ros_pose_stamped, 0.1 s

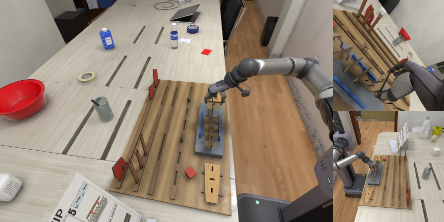R 431 -300 154, 0 0 -100, 100 1 0, 34, tips 13 8 104, 13 72 105, 5 37 52, -8 37 47. Base. Camera 495 294 711, 17 -66 -73, -98 -20 -5
pose: {position: {x: 0.4307, y: -0.3001, z: 0.1544}, orientation: {x: -0.702, y: -0.712, z: 0.001, w: 0.001}}
gripper: {position: 0.0339}
thumb: {thumb_x: 0.0131, thumb_y: 0.0080, thumb_z: 0.1044}
index: {index_x: 0.0128, index_y: 0.0716, index_z: 0.1053}
middle: {middle_x: 0.0054, middle_y: 0.0375, middle_z: 0.0524}
ring: {ring_x: -0.0084, ring_y: 0.0365, ring_z: 0.0466}
base: {forward: 0.0000, left: 0.0000, turn_left: 0.000}

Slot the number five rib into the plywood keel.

pose: {position: {x: 0.4312, y: -0.3013, z: 0.1497}, orientation: {x: -0.697, y: -0.717, z: 0.000, w: 0.002}}
gripper: {position: 0.0193}
thumb: {thumb_x: 0.0134, thumb_y: 0.0199, thumb_z: 0.1035}
index: {index_x: 0.0136, index_y: 0.0602, index_z: 0.1045}
middle: {middle_x: 0.0054, middle_y: 0.0375, middle_z: 0.0523}
ring: {ring_x: -0.0084, ring_y: 0.0361, ring_z: 0.0470}
